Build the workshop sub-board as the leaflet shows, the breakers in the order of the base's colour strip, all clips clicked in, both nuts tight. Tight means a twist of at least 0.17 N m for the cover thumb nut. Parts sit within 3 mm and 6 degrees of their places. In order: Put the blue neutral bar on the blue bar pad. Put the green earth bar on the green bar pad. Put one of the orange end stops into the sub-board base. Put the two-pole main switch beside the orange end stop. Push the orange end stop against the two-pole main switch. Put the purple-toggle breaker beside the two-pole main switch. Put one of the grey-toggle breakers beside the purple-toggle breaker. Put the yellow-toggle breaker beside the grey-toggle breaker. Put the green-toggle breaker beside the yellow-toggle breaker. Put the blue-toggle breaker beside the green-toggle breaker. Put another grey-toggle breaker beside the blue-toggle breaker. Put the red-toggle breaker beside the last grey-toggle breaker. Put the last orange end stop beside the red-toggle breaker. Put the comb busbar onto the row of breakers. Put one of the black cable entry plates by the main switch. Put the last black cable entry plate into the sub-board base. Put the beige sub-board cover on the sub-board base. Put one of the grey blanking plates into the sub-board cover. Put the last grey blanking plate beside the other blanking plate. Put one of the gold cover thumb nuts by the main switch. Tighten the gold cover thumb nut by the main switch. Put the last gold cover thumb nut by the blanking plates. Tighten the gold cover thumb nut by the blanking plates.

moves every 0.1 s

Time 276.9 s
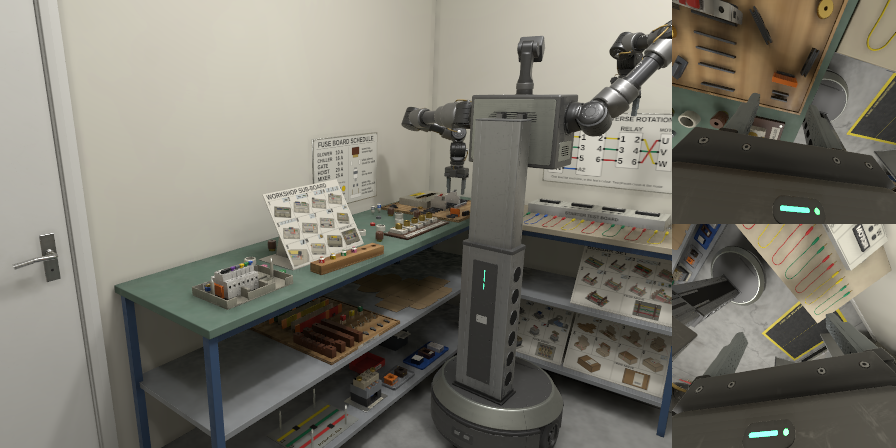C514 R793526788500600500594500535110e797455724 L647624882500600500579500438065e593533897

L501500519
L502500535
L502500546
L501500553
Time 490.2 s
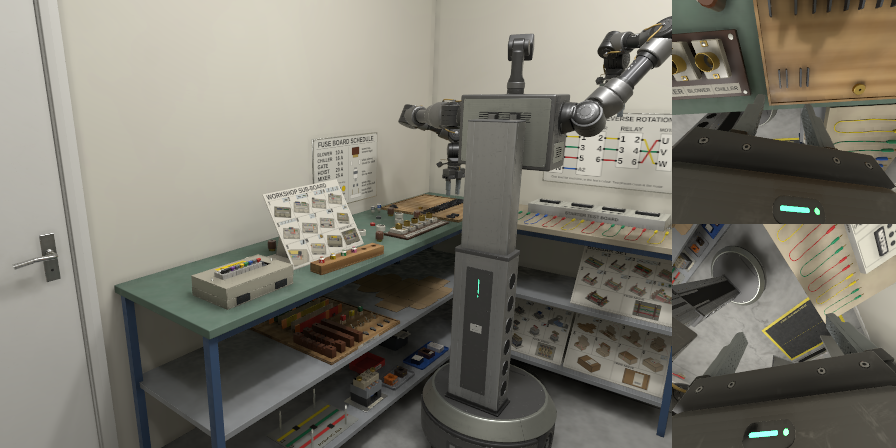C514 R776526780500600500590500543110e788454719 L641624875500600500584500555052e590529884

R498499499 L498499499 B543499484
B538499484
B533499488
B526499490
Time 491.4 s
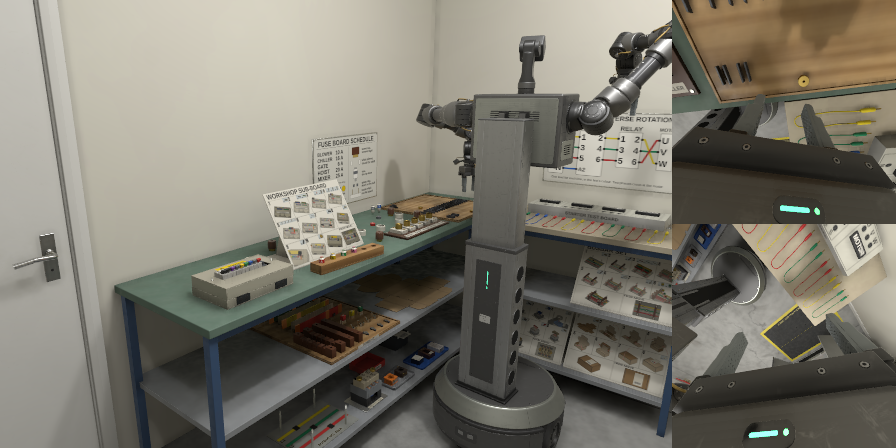C514 R794526792500600500593500538110e801454729 L666624895500600500587500549052e613529906

hold
hold
hold
L499500499
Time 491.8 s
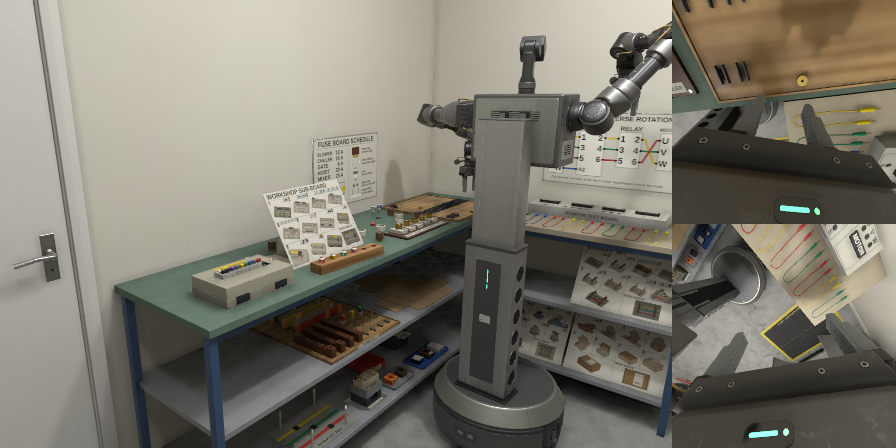C514 R795526792500600500593500537110e801454729 L667624895500600500587500549052e614529906

hold
hold
L494500503500496500500
L484500507500491500500
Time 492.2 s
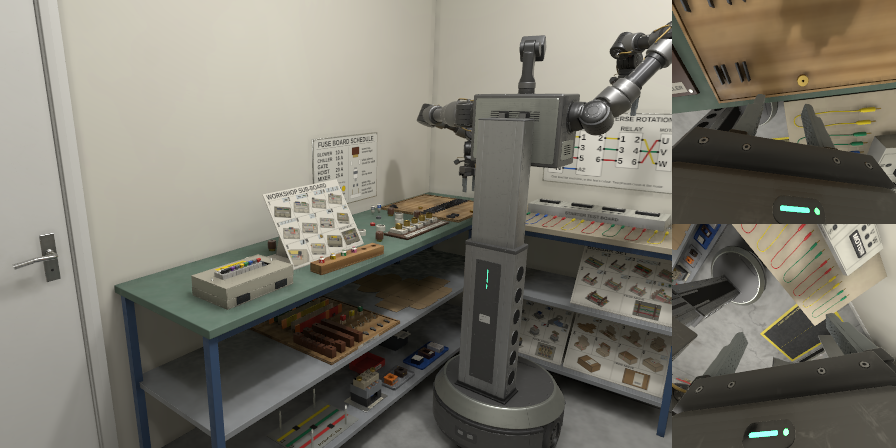C514 R795526792500600500593500537110e801454729 L666624895500600500586500550052e613529906

L469500512500483500500
L457500516500477500500
L448500520500472500500
L446500521500471500500
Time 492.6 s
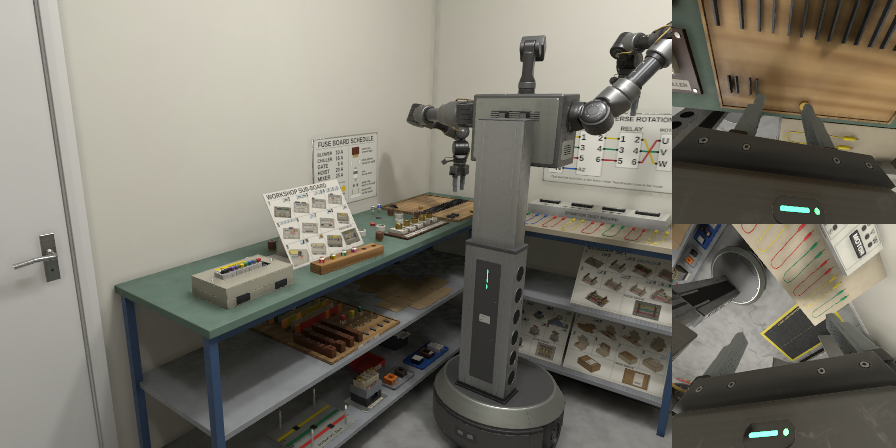C514 R794526792500600500593500537110e801454729 L651624901500600500569500572052e597528900

L445500522500470500500
L446499522500469500500
L446499522500469500500
L446500521500470501500
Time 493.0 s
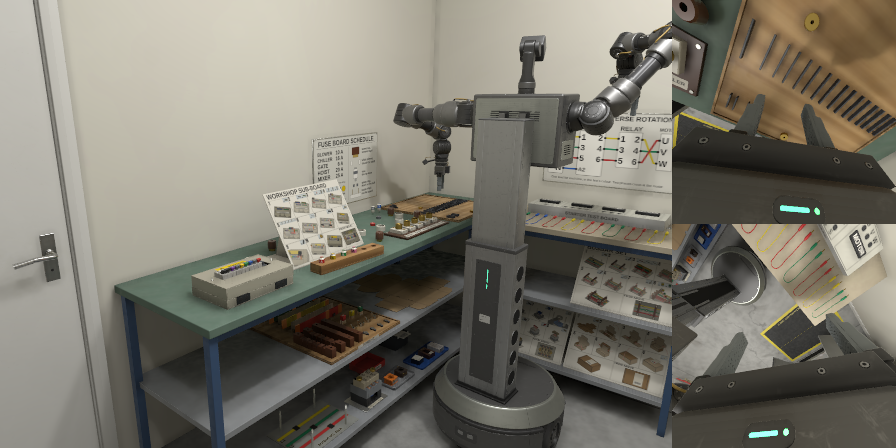C514 R795526792500600500593500537110e801454729 L630624910500600499533500594052e580527889

L446500522500470501500
L446500522501470500500
L446500522501469500500
L445500521500470500500
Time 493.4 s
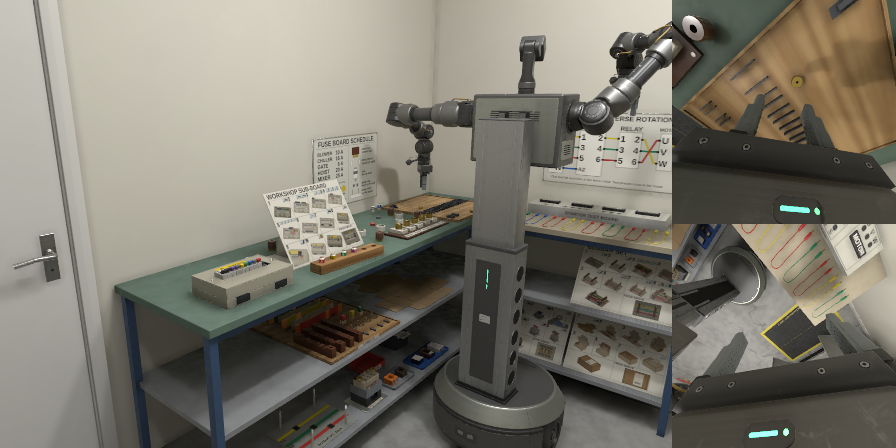C514 R794526792500600500593500537110e801454729 L608624918500600500492500600052e571526880

L446500522500470501500
L446500522500470501500e494501492
Re498501500 L447500522500470501500e496503496
L448500521500471500500
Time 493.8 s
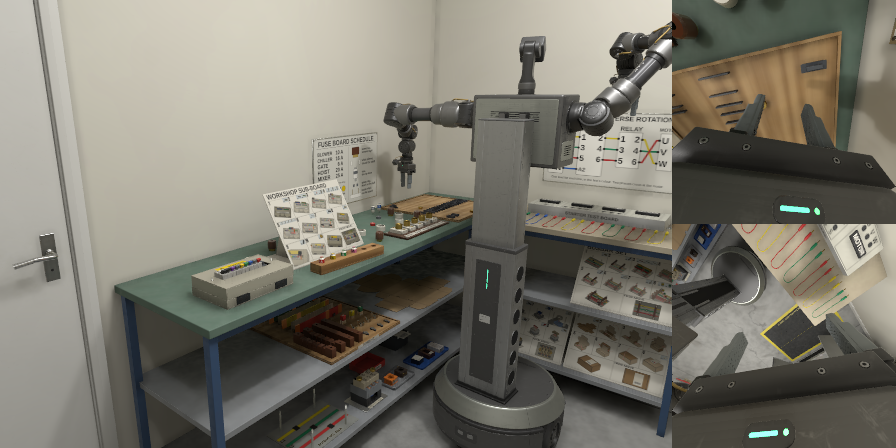C514 R794526792500600500593500537110e801455729 L590624926500600499458501591052e568526877

L454499519501474500500
L461500515501479501500
L473500511500485501500
L484499507500490501500
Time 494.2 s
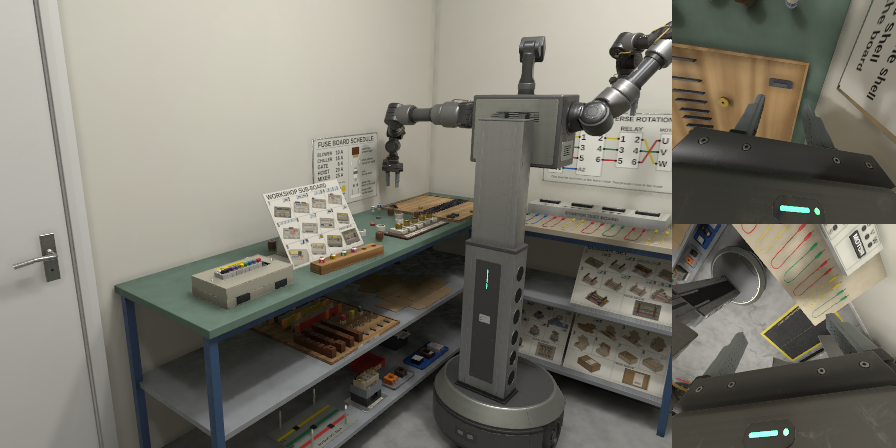C514 R794526792500600500593500537110e801455729 L571624934500600500429500570052e570527879

L493499504
hold
hold
hold
hold
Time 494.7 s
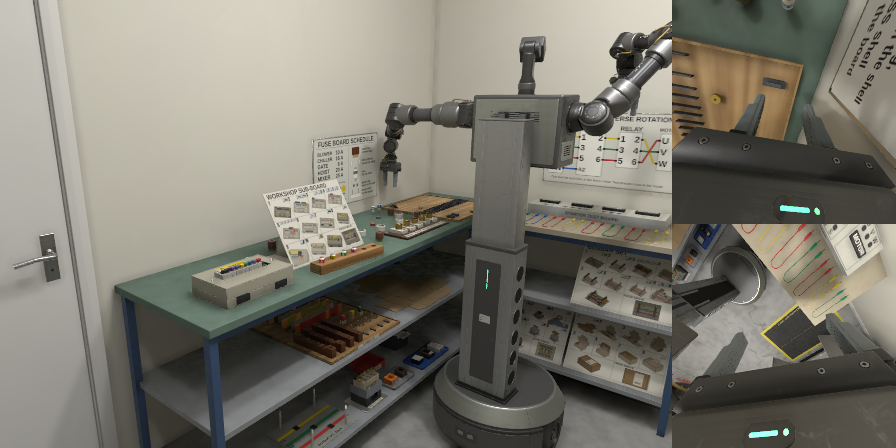C514 R794526792500600500593500537110e801455729 L569624935500600500426500567052e571527880

hold
L504503499
L508508498500499499500
L513517497500498500500
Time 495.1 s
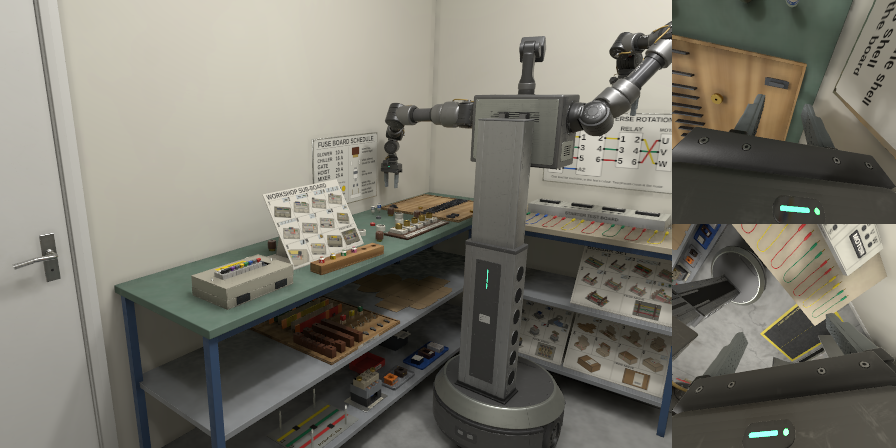C514 R794526792500600500593500537110e801455729 L571626934500600500425500566052e571527880

L514524497500498500500
L511532498
L505535499
L501533499
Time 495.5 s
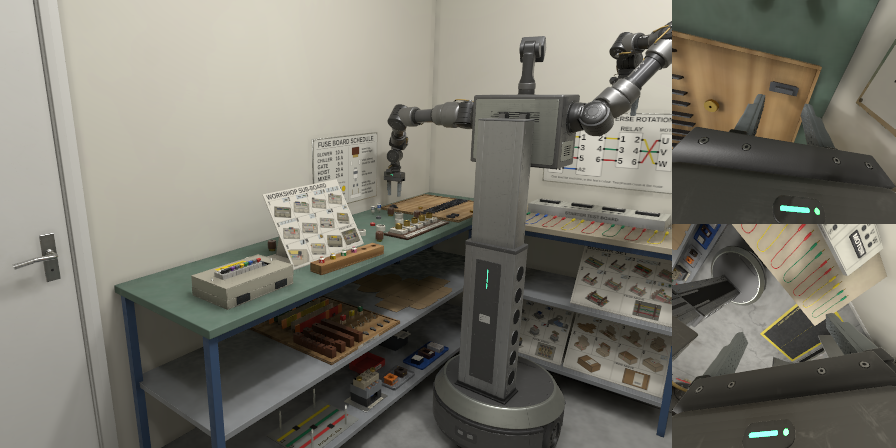C514 R795526792500600500593500537110e801455729 L575639934500600500424500566052e575530884

L500527499
L500519499e510505508
L500511500
L501505500
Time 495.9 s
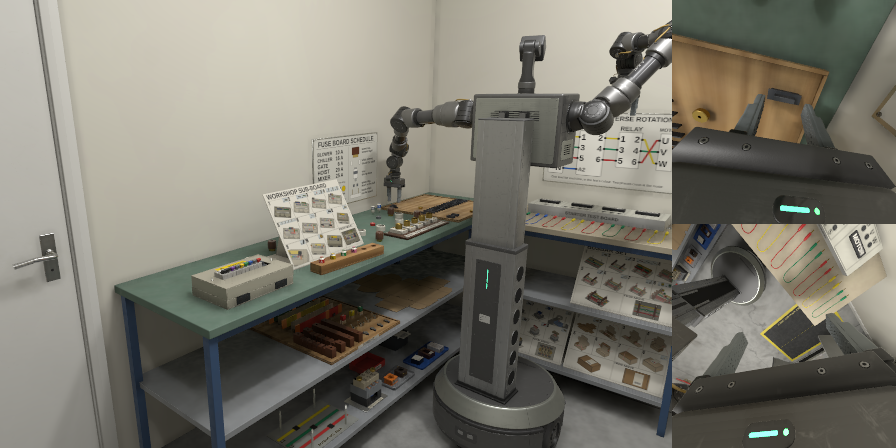C514 R794526792500600500593500537110e801454729 L575646933500600500424500565052e579532887

L500502500
hold
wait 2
L500505500
L501511500
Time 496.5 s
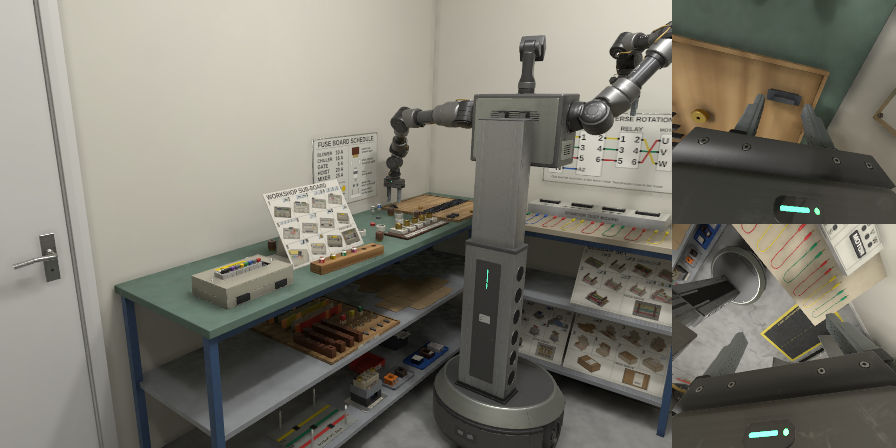C514 R794526792500600500593500537110e801454729 L575647934500600500424500565052e580533888

L501514500
L500512500
L500507499
L500503499
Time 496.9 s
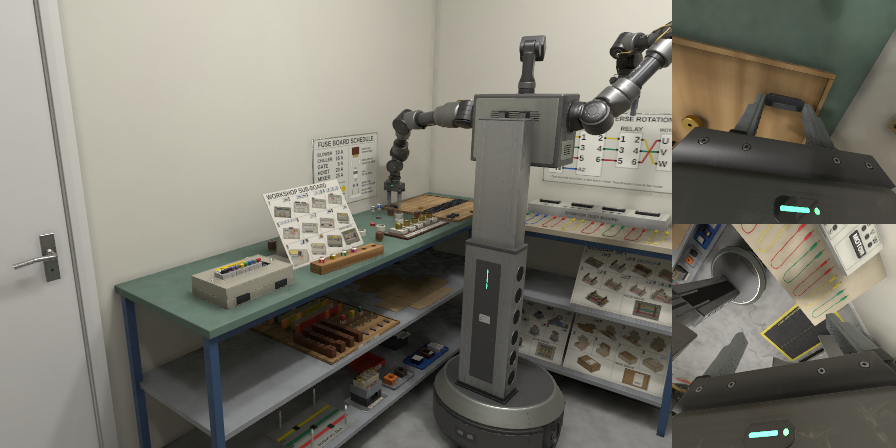C514 R795526792500600500593500537110e801454729 L575651934500600500424500566052e582536889

hold
L500499500500500500460
L500499500500500500460
L500500500500500500460
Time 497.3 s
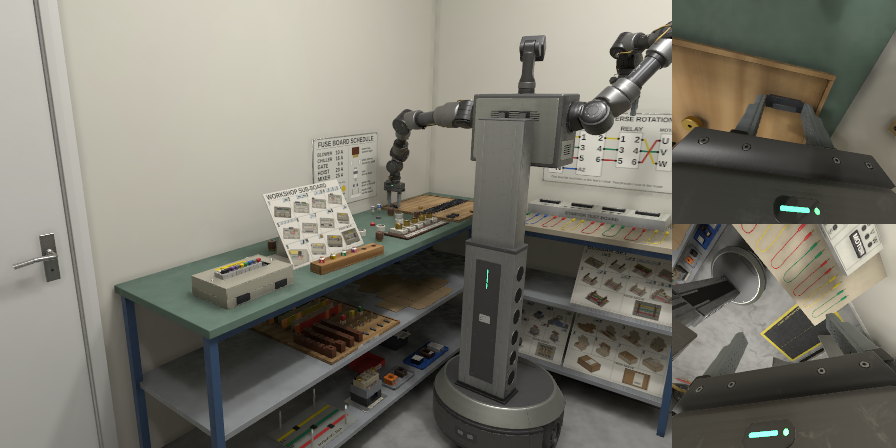C514 R794526792500600500593500537110e801454729 L575651933500600500424500565043e582536889

L500500500500500500460
L500500500500500500468
hold
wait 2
L500493500
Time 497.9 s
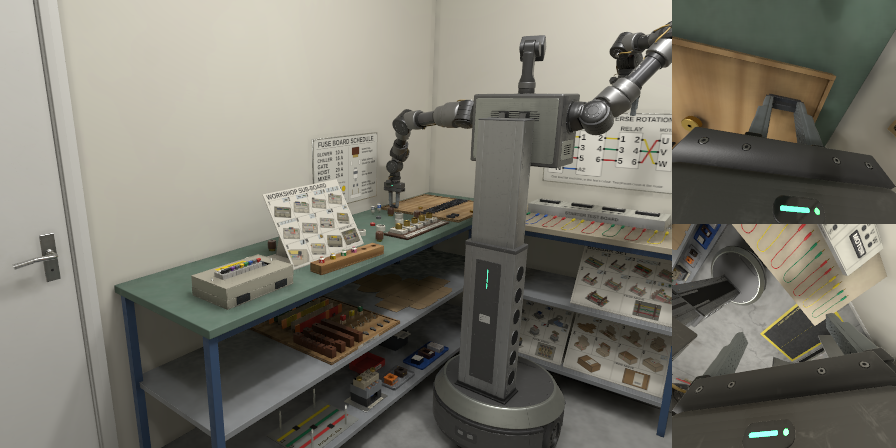C514 R794526792500600500593500537110e801454729 L575651933500600500424500565030e582536889

L499483500
L499468500
L500457500
L501449499
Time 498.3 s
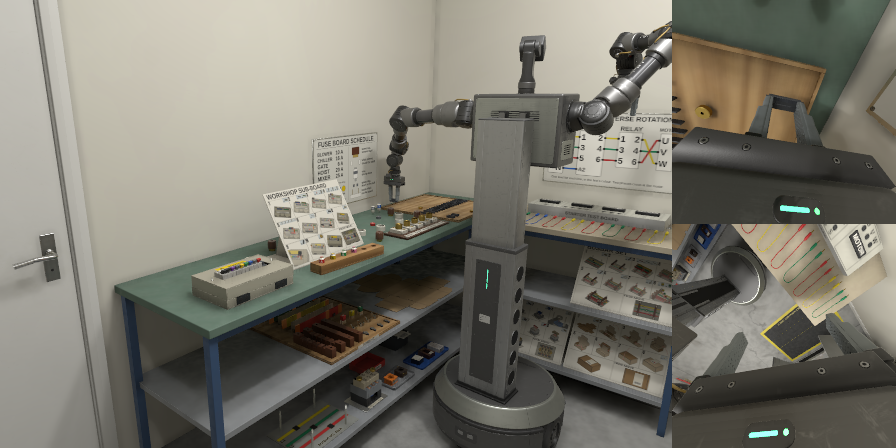C514 R794526792500600500593500537110e801454729 L575641934500600500424500565030e577530885

L503448498500500500500
L516456493500502500500
L531469487500504500500
L545484482499505500500
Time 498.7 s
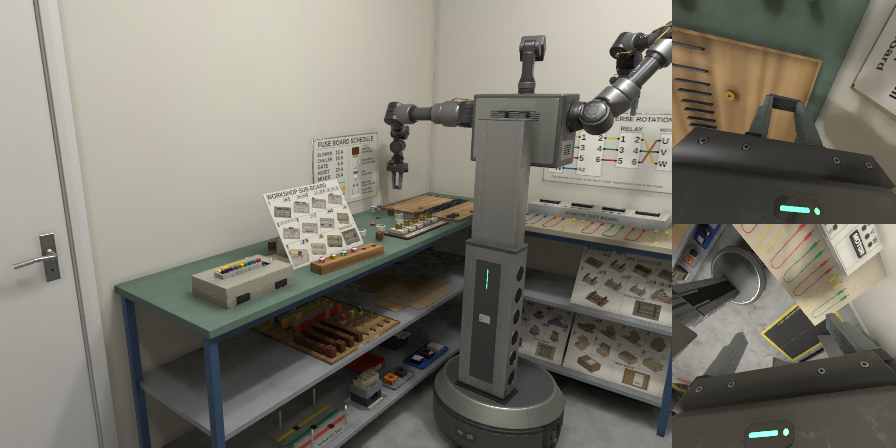C514 R794526792500600500593500537110e801454729 L580623931500600501426499567030e569526878

L551494480499505500500
L554500479499506500500
L553501479500506500500
L553500478500506499500
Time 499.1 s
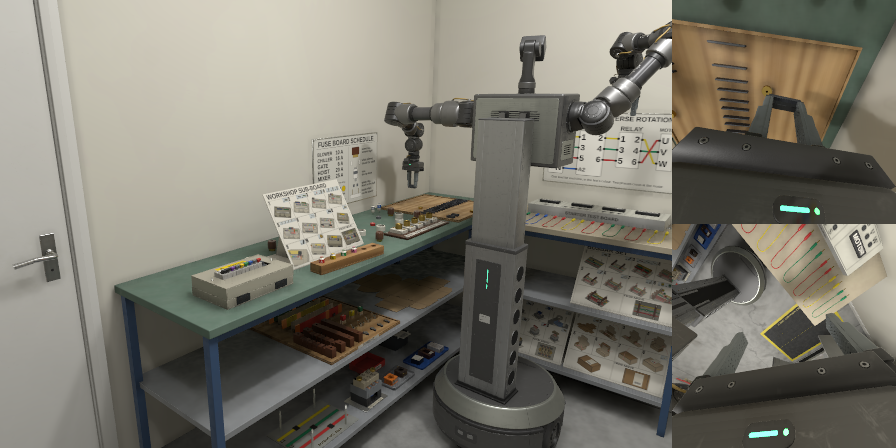C514 R795526792500600500593500537110e801454729 L601622923499600500431499573030e570525879

L552500478500506499500
L552500478499506499500
L552500479499506500500
L553500479500506500500
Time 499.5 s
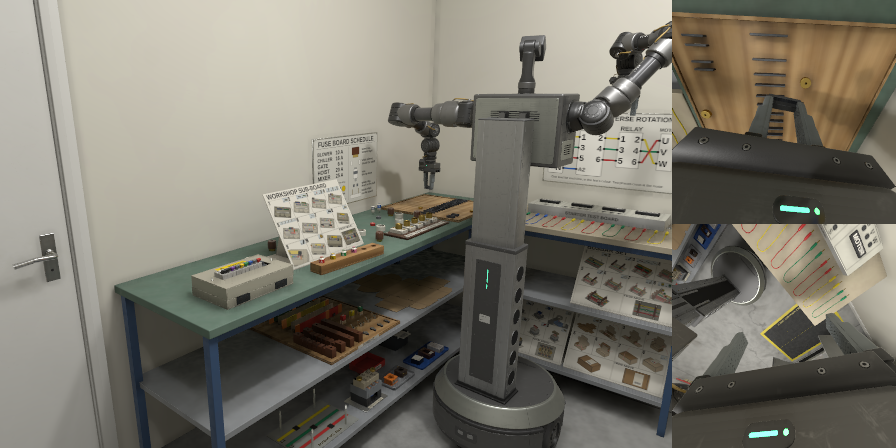C514 R794526792500600500593500537110e801454729 L621622914500600500437500578030e576527885

L553500479500506500500
L553500478500506500500e531505525
L553500478499506500500e537503527
L552499479500506500500
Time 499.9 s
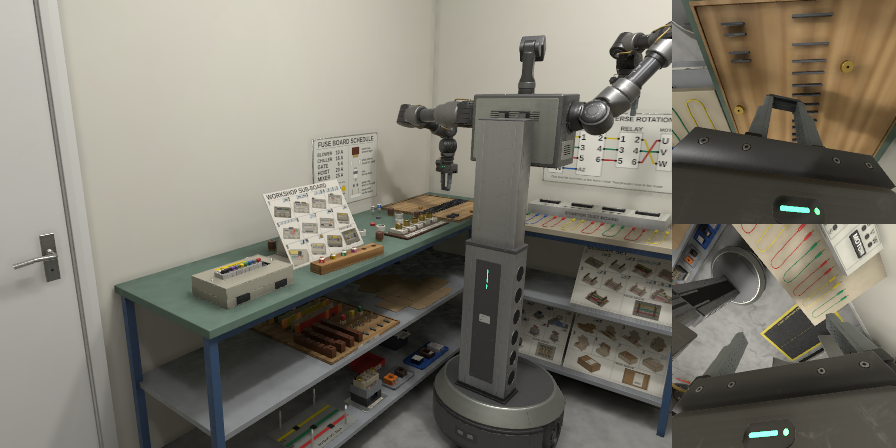C514 R794526792500600500593500537110e801454729 L642622906500600501444499583030e588529894

L552499479500506500500
L549500480500506500500
L543500482499505500500
L531500487499504499500
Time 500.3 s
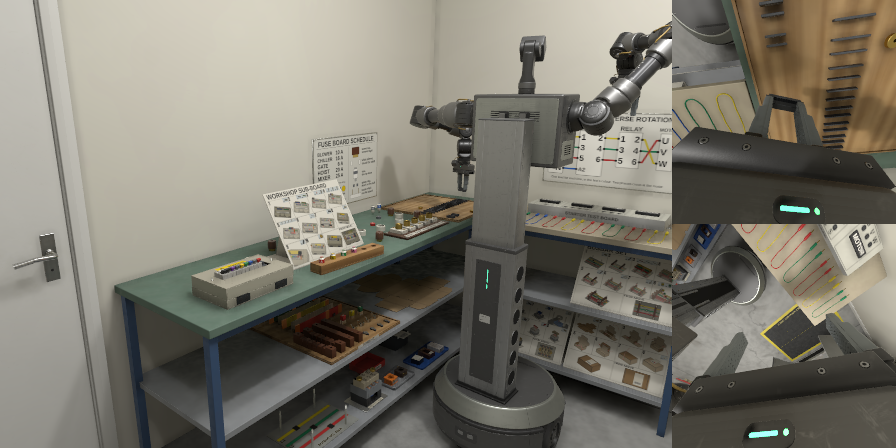C514 R795526792500600500593500537110e801454729 L659622899500600501450499587030e606531903

L520500492
L509500496
hold
hold
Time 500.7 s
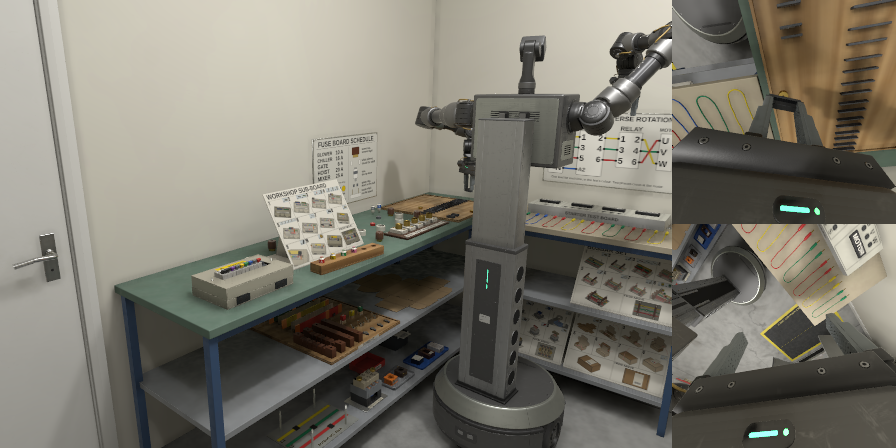C514 R794526792500600500593500537110e801454729 L666622896500600500452500588030e611532905

hold
hold
B499500500
B495500501
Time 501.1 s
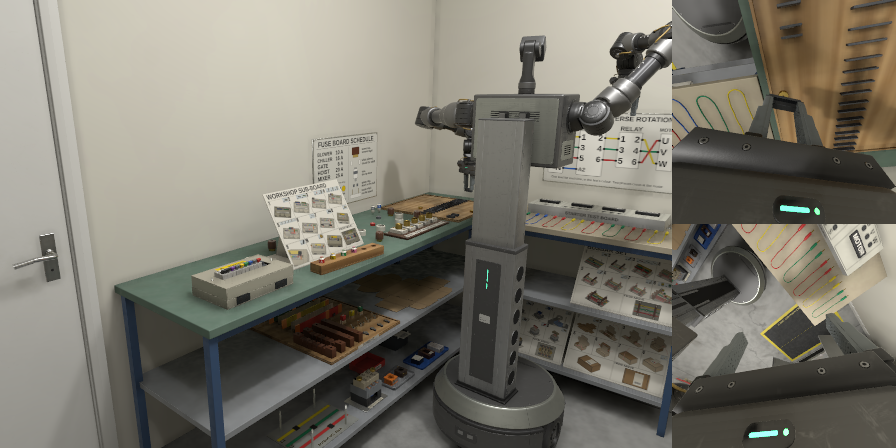C514 R795526792500600500593500537110e801454729 L666622896500600500452500588030e611532905

B489500502
B483500504
B478500505
B472500507
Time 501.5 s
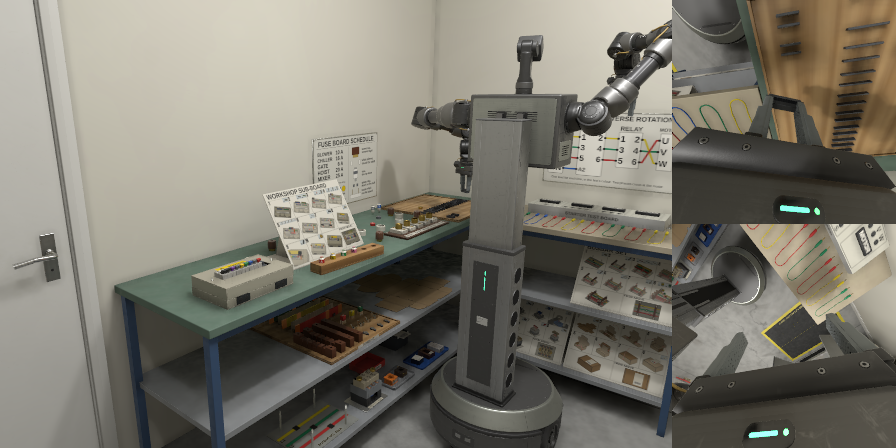C514 R789526788500600500592500538110e797454725 L660622890500600500451500587030e605532900

B466500508
B461500509
B457500510
B452499511
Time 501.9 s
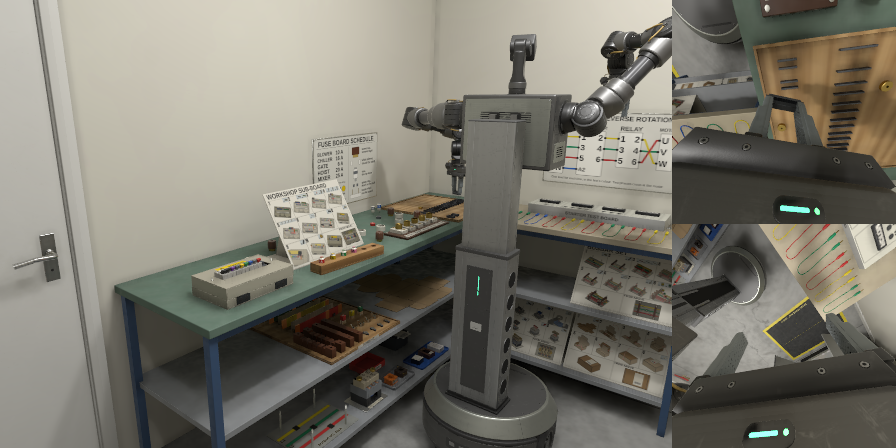C514 R779526780500600500592501540110e787454717 L648622879500600500449500586030e592532886

B447499513
B443499513
B438499512
B434499514
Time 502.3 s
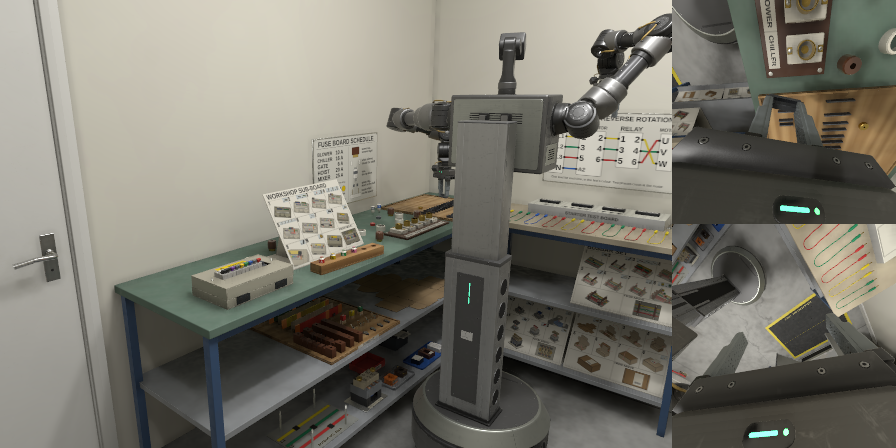C514 R761526764500600500590500544110e774454704 L625622858500600500446500584030e571532865

B432499514
B429499515
B427499516
B425499517
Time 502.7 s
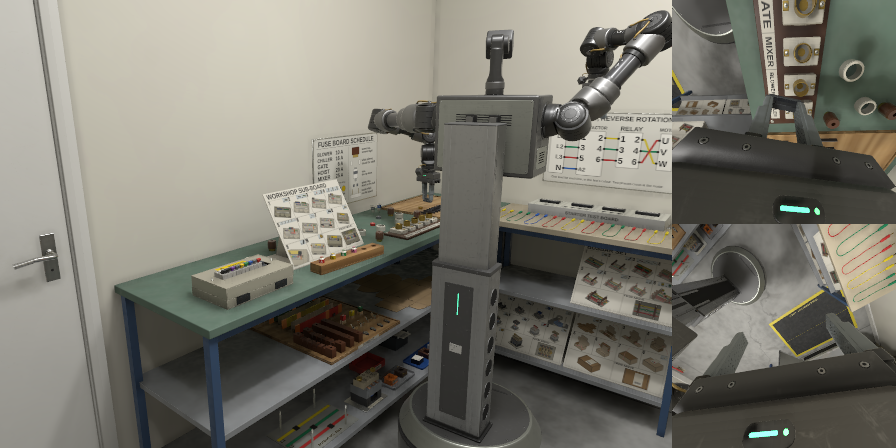C514 R741526746500600500588500548110e757454686 L601622833500600500442500581030e548532839

B424499517
B422499517
B422499518
B421498518
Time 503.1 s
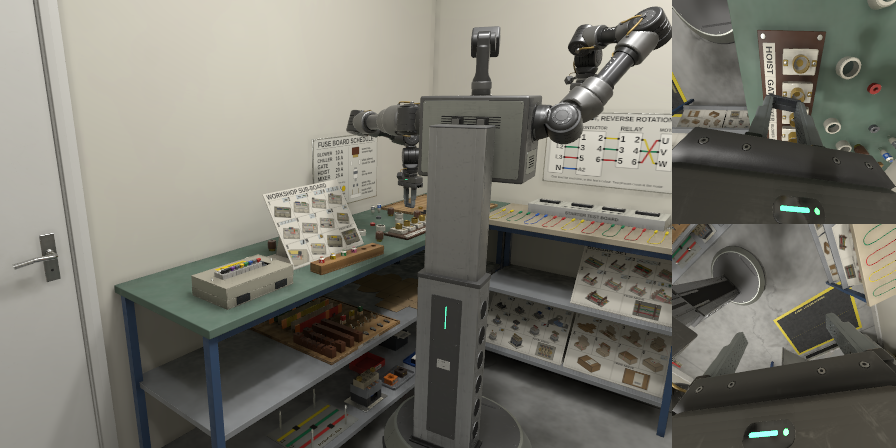C514 R723526727500600500585500552110e740454666 L579622809501600500439500579030e523532808

B422498518
B423499516
B425499515
B425499516
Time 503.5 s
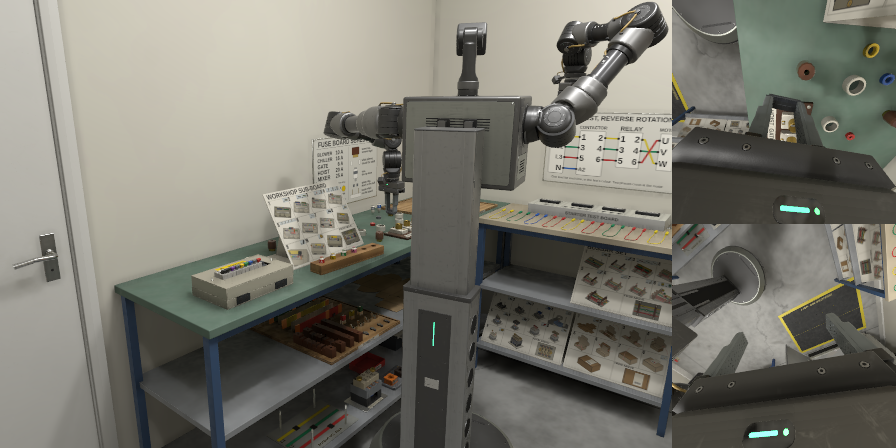C514 R701526702500600500582500557110e723454645 L553622776501600500434500575030e500532776

B428499517
B429499515
B433499516
B436499515
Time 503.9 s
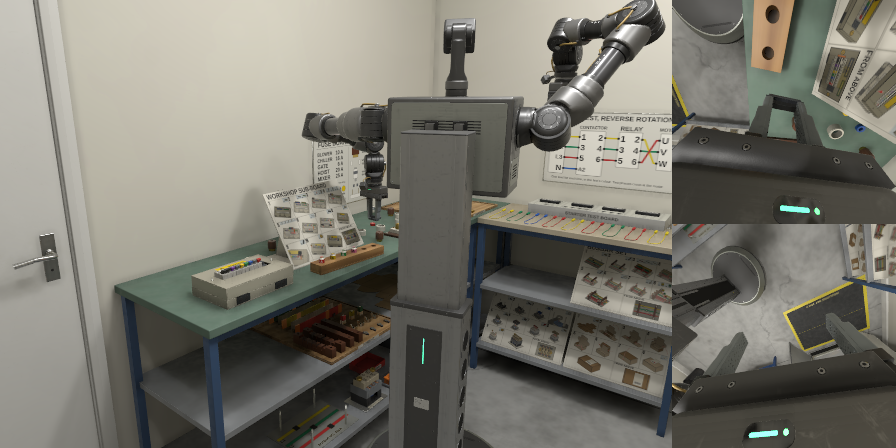C514 R684526682500600500580500561110e709454625 L533622748501600500431500572030e480532746

B440499513
B444499512
B448499511
B453499510
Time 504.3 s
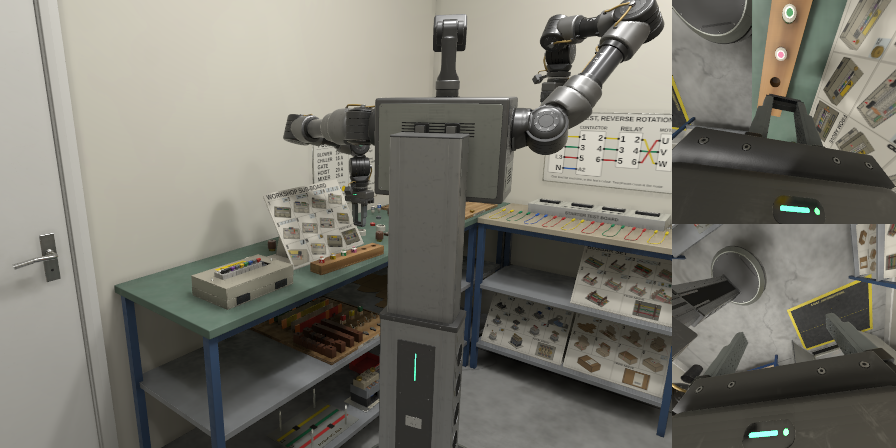C514 R672526665500600500577500563110e698454609 L519622726501600500428500570030e465532721

B457499508
B463499507
B469500506
B473500505
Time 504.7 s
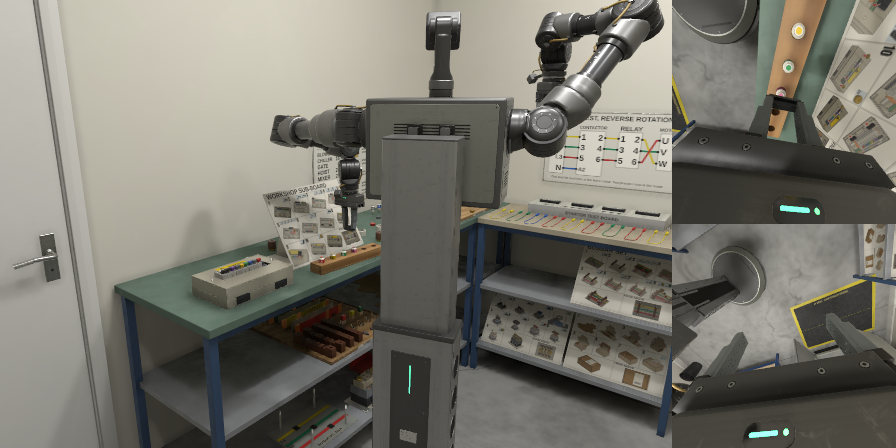C514 R664526653500600500576500565110e692454597 L510622711501600500427500568030e455532704

B479500504
B485500504
B491500503
hold
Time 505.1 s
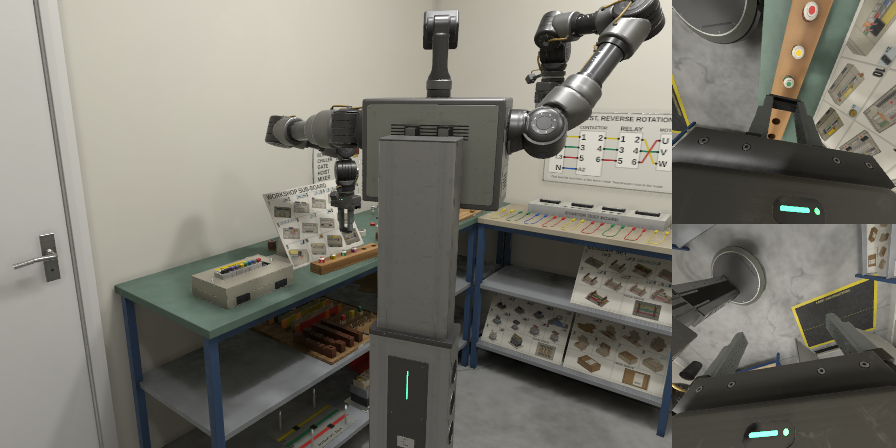C514 R662526649500600500576500566110e689454592 L507622705501600500426500568030e452532697

hold
hold
hold
hold
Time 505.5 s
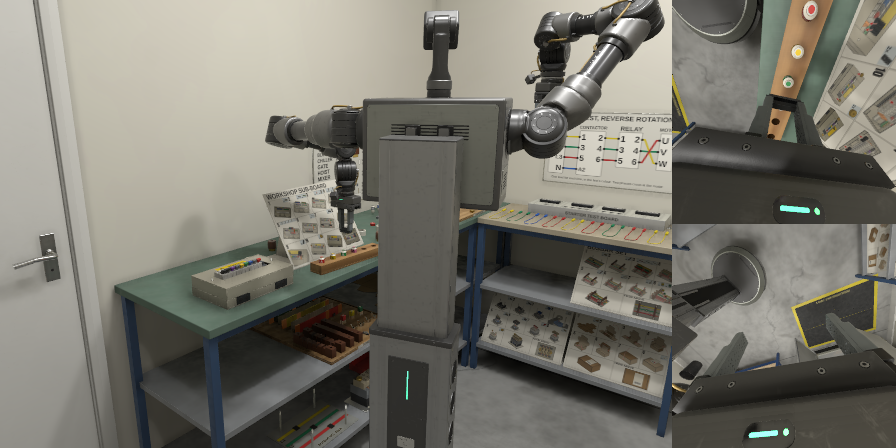C514 R662526650500600500575500566110e689454592 L507622706500600500426500567030e451532696

hold
L492500495
L483500490
L470500482
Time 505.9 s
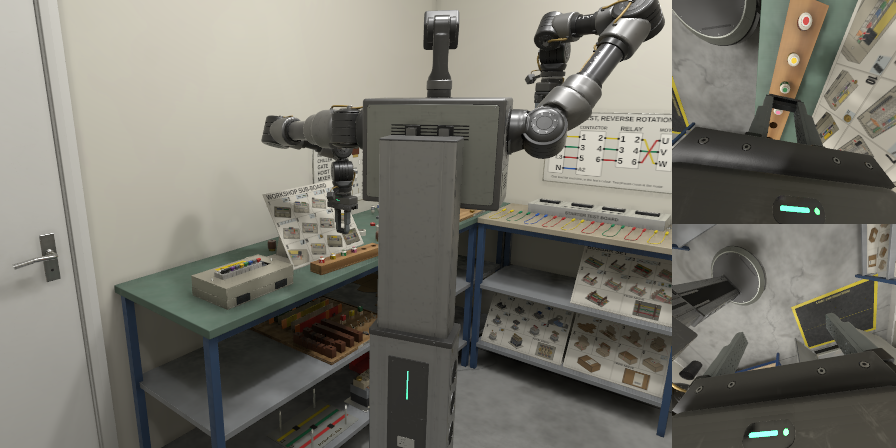C514 R662526650500600500575500566110e689454592 L503622703500600500426500567030e448531694

L459500476
L453500471500499500500
L451499470
L452499471
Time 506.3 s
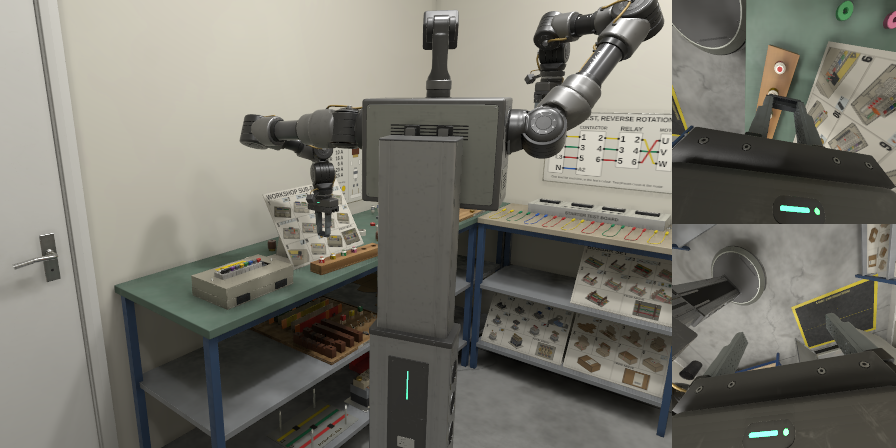C514 R662526650500600500575500566110e689454592 L484622693501600500426500567030e433530678

L452500472
L452500471
L452500471
L452499471500499501500e476488440
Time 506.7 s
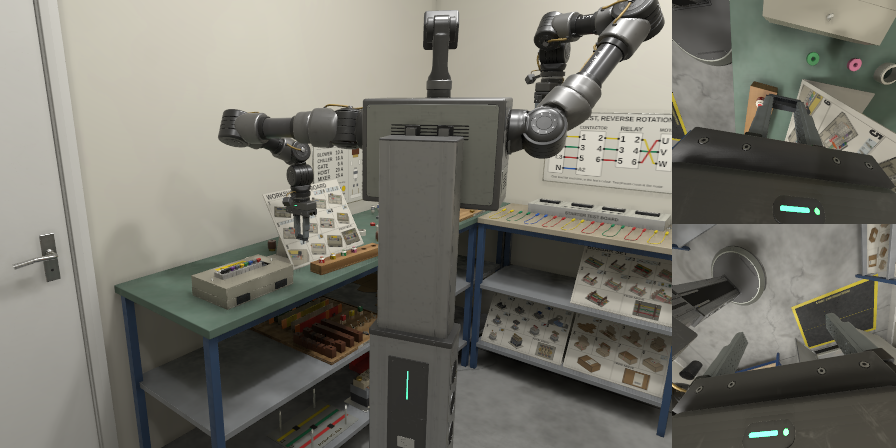C514 R662526650500600500575500566110e689454592 L465622682500600500426500567030e420525656

L451500471e481490440
L452500472500499500500
L453500472
L456499473
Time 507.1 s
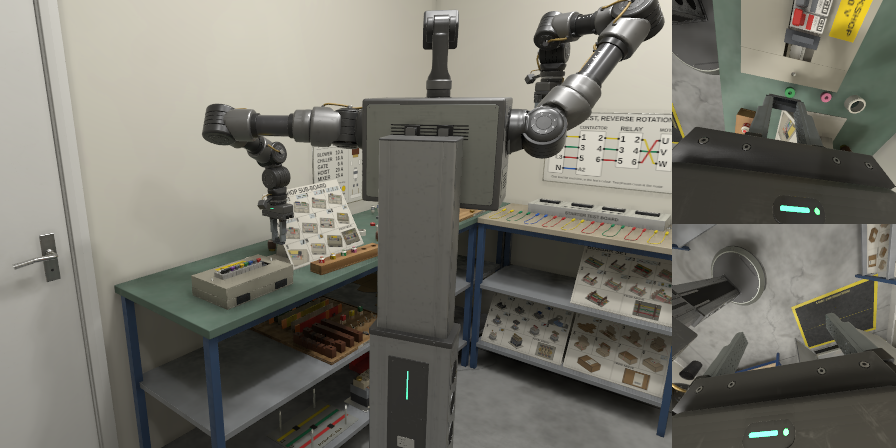C514 R662526650500600500575500566110e689454592 L446622671500600500425500566030e414521633

L461499476
L471500483
L482500489e500498480
L491500495
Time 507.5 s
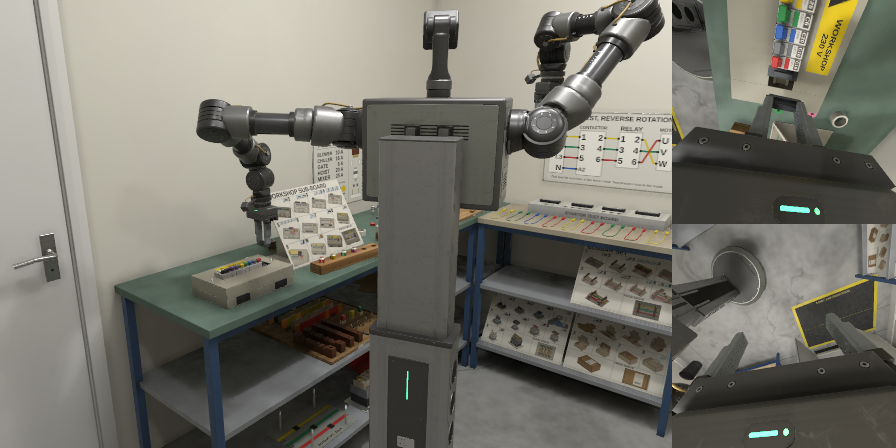C514 R662526649500600500575500566110e689454592 L436622664500600500425500566030e414518620

hold
hold
hold
hold
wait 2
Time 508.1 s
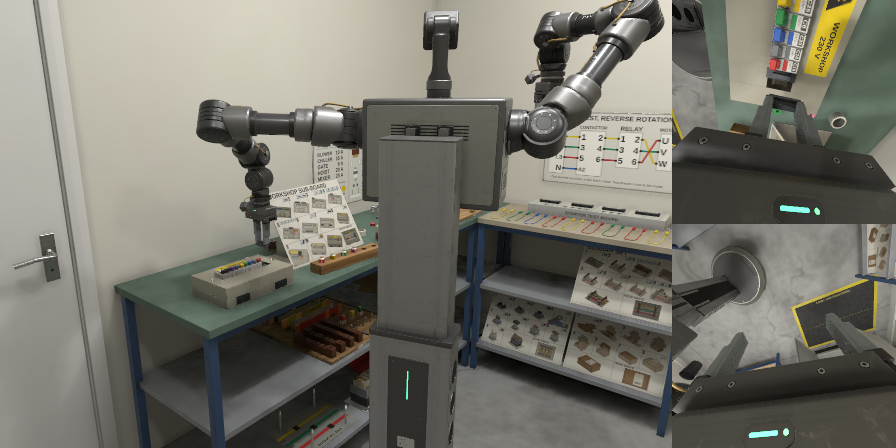C514 R662526650500600500575500566110e689454592 L436622664500600500425500566030e414518619

hold
L501500501
hold
hold
hold
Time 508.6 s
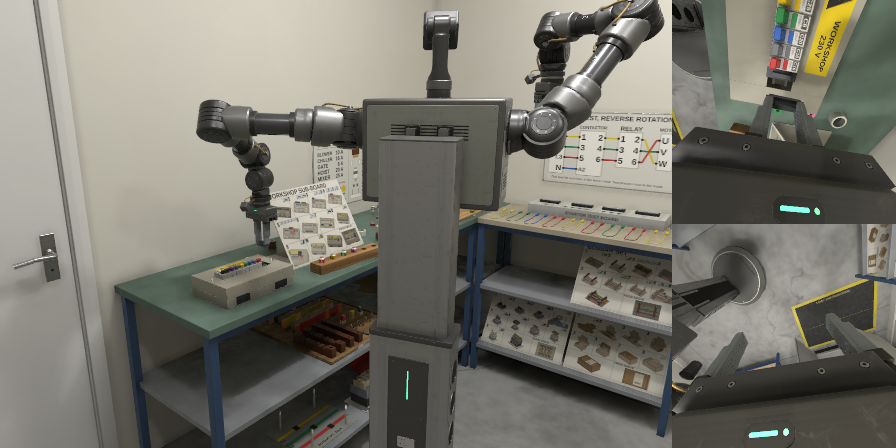C514 R662526650500600500575500566110e689454592 L436622664500600500425500566030e414518619

L502504499500499500500
L504509498
L506516498500498500500
L506520498
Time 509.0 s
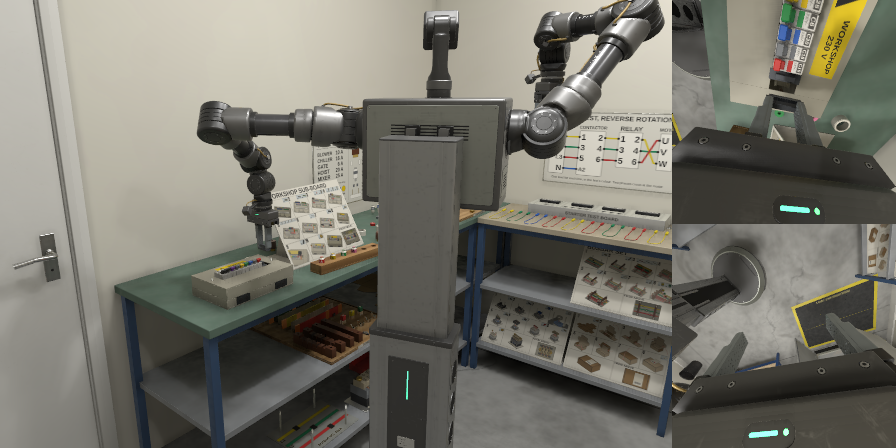C514 R662526650500600500575500566110e689454592 L437626664500600500424500564030e414519621

L504521499
L502519500
L501514500
L500510500e499507504
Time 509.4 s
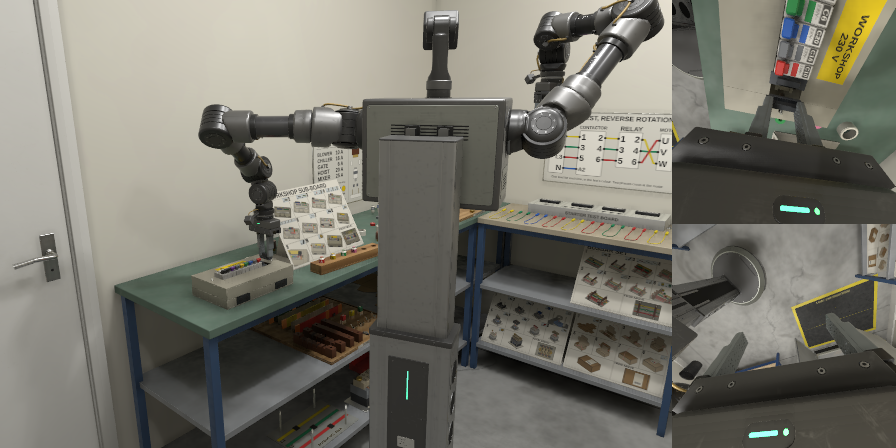C514 R662526650500600500575500566110e689454592 L438633664500600500423500564030e414522625

L500505499
hold
hold
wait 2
L498502498
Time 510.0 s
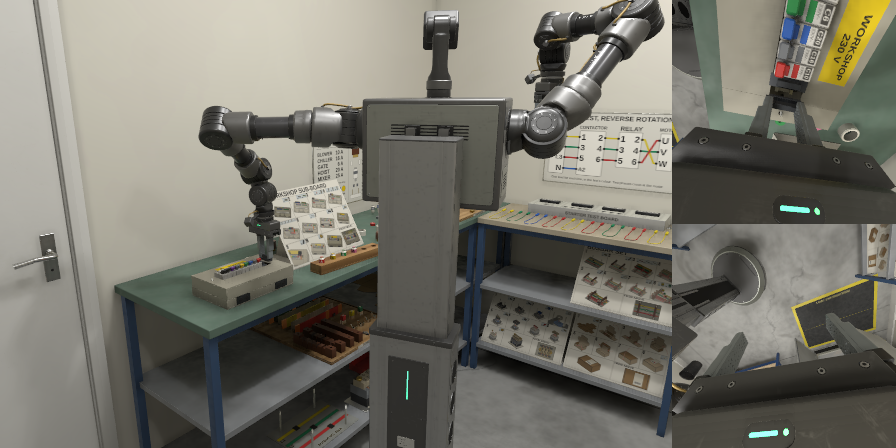C514 R662526650500600500575500566110e689454592 L438634663500600500423500564030e414523625

L496504496
L496507496
L498509497500500499500
L499511499
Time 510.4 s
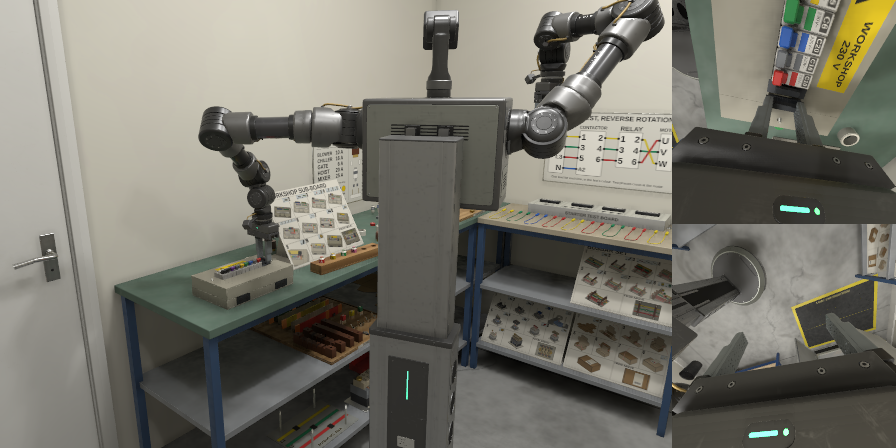C514 R662526650500600500575500566110e689454592 L437637662501600500423500564030e414523625

L500513500
L500514500
L500516500
L500517500
